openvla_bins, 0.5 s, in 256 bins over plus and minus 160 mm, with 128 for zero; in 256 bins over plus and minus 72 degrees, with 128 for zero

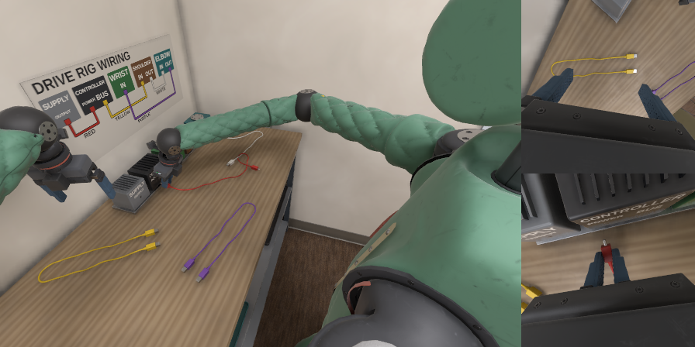R -355 35 926, -33 66 68, 29 -61 74, 15. L -439 54 615, -1 65 76, 100 -6 7, 110. Base. Camera 1485, 0 -77 -64

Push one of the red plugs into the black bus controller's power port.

127 128 128 128 128 128 0 128 128 128 128 128 128 255 128 128 128
